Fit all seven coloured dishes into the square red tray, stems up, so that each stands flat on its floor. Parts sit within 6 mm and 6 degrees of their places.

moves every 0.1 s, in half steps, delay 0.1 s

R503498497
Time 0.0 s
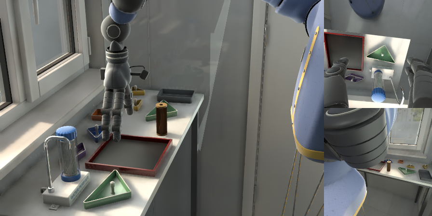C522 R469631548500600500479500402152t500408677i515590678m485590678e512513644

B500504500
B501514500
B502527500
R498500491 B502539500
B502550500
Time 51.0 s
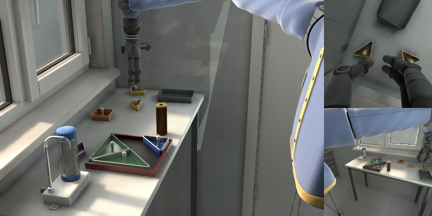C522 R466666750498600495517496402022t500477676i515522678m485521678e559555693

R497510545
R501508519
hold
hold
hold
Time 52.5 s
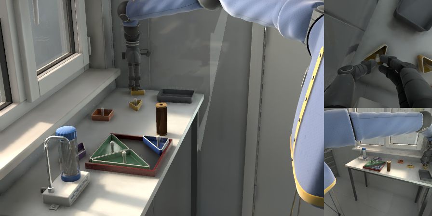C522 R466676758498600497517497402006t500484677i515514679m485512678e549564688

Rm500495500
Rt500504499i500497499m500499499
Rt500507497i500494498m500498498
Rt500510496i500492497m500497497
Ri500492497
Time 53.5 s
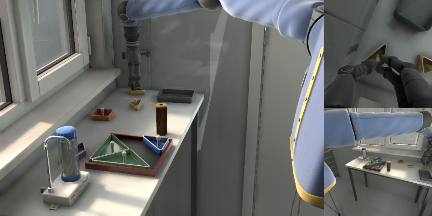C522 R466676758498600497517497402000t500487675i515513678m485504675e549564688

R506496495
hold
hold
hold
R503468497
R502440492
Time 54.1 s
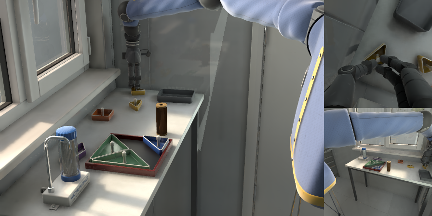C522 R466676758498600497517497402000t500487675i515513678m485504675e550563689

R502420471501498498500
R504422445501496498500t500506498i500490496
R502448417499492498500
R502478401499492496500e527472508
R499496391499490496500
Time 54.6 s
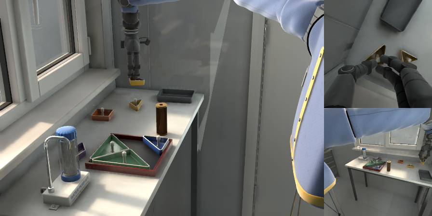C522 R466660746499600497521497402000t500487676i515514678m485503675e558552692

R497496389499490496500
R499496389497490497500
R499496389497490497500
R499498389497490497500
R497496389497490497500e491494495
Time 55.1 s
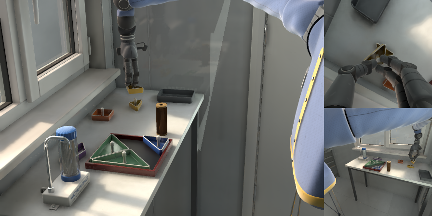C522 R465660720502600497529497404000t500487676i515514678m485503675e566548695

R499498391499490498500e489496495
R497496389498490499500e489496495
R499498389498492499500e487500494
R499496391498492499500e485500494
R499498389498490499500e478498489
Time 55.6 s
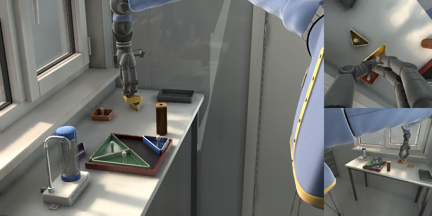C522 R464660689503600498537496407000t500487676i515514678m485503675e566545694

R499498389498490499500i500489496
R497496389498490499500
R497496391498490499500
R499496391498490499500e464496481
R499496391498490499500e466494482
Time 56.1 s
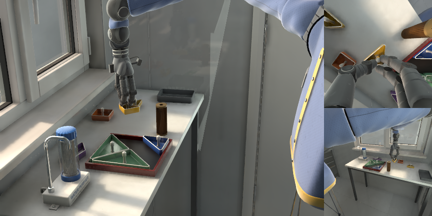C522 R463660660504600498546496411000t500487676i515513678m485503675e560544691

R499496391498490499500e461496478
R499498391498490499500e457498475
R498502393498490499500e455502474
R498508401500492500500e455504474
R499520433500494500500e466512482
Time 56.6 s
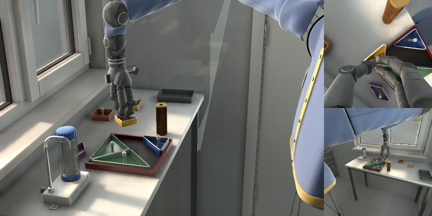C522 R462661632504600498554496416000t500487676i515513678m485503675e549542684

R502528465e481518492
R501518488e494516500
Re498508501
hold
hold
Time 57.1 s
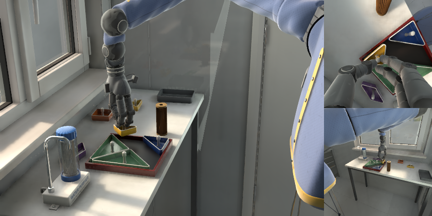C522 R462665625505600498555496417000t500487676i515513678m485503675e544543681

R502498499
hold
R502498501
R500498500
hold
Ri500488495
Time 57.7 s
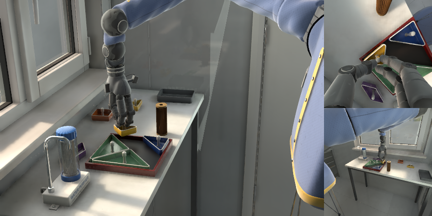C522 R462666625505600498555495417000t500487676i515513678m485503675e544544682

hold
hold
R501498498500502500500
R499504498498506499500
R497506495499508498500
R499508496
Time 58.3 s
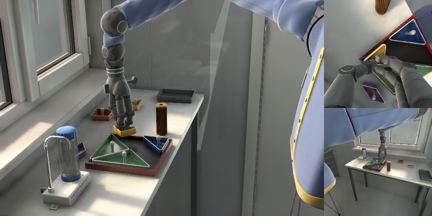C522 R462667625505600497553495415000t500487676i515513678m485503675e544544682

R499506496500502500500
R501508498
R502508499500498500500
R502508499500494500500
R501508498500494500500
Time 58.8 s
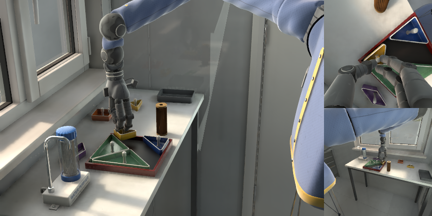C522 R461670625506600496552494415000t500487676i515513678m485503675e543546681

R501508498500494500500
R501508498
R500508500499496502500
R500508500499494502500
R502508499
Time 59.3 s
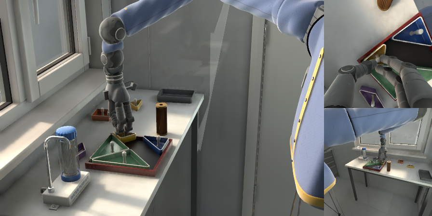C522 R461673626505600496556494418000t500487676i515513678m485503675e542548681

R502506499t500505498
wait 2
Rt500504499i500491496
Rt500501500i500497499
Rt500499500i500501500m500501500
Rt500498500i500502500m500503500
Rt500497500i500503500m500504500
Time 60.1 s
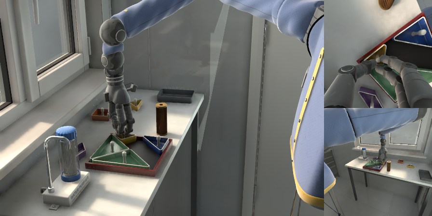C522 R461674626505600496557494418001t500485676i515515678m485504675e542549681

Rt500496500i500504500m500505501
Rt500492500i500507500m500513502
Rt500494500i500505500m500513502
Rm500511502
Rm500506501
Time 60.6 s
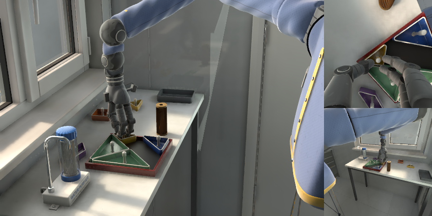C522 R461674626505600496557494418019t500478676i515521678m485517677e542549681

Rm500503501
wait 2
R501494498m500501500
R501488498
R500470500500502500500e501484496
R497454510502506501500
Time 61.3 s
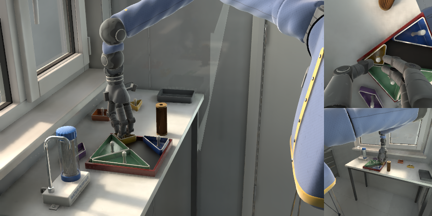C522 R461673626505600496557494418021t500477676i515522678m485521678e542548681

R488458542501516502500
R480478573500524506500
R475494593502528509500
R472498594503528509500e529512521
R469496591503528509500e526510518
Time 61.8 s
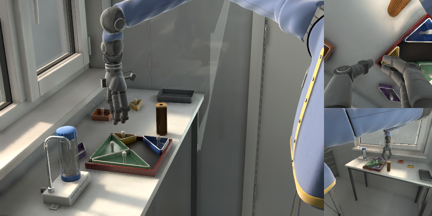C522 R456667642500600496542497409022t500477676i515522678m485521678e549547685

R470494589505528510500e524514518
R471496591505528510500e521514514
R471496591505528510500e516512511
R471498591505528510500e512514510
R471496590506528508500e505514506
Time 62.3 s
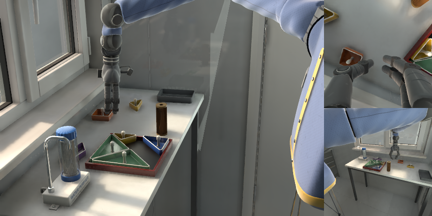C522 R448667667492600500517502402022t500477676i515522678m485521678e555549689

R472496588505528506500e496516501
R472498581503528503500e483512493
R478508560502528501500
R486514533502526501500
R496510513504516501500
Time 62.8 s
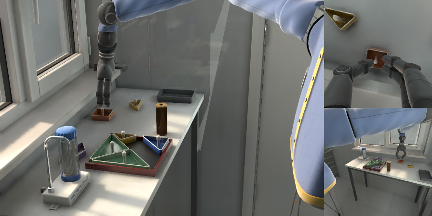C522 R441669688490599504492504400022t500477676i515522678m485521678e554551689

R499500502
hold
hold
hold
hold
hold
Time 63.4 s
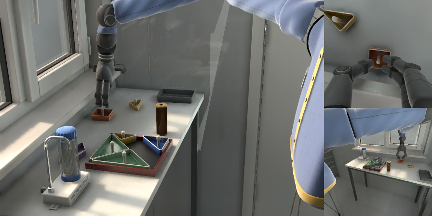C522 R440670689490599506487505401022t500477676i515522678m485521678e553552689

R501494496
hold
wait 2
R499514498t500504500i500495500m500495500
R497528497
R496534499i500495500
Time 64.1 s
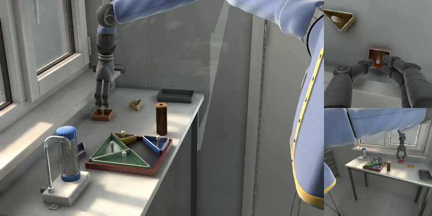C522 R440670689490599506487505401021t500478676i515521678m485521678e552553689

R498524499t500504501i500494500m500495500
R501512498t500504501i500495500m500495500
Rt500504500i500495500m500495500
Rt500506500i500494500m500495500
Rt500501500i500494500m500500499
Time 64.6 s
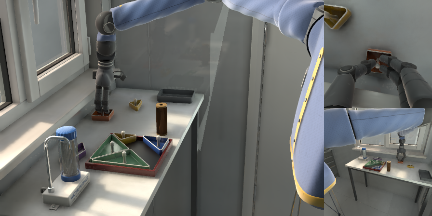C522 R439677689490599506487505401008t500483677i515514678m485514678e551556688

Rt500502499i500499499m500498499
Rt500505497i500498498m500495498
Rt500508496i500497497m500492497
Rt500510496i500495498m500490497
hold
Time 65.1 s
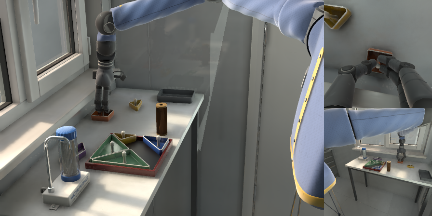C522 R439677689490599506487505401002t500486676i515508677m485514678e551556688

Rt500508497
Rm500490496
hold
R502492499
R514470496
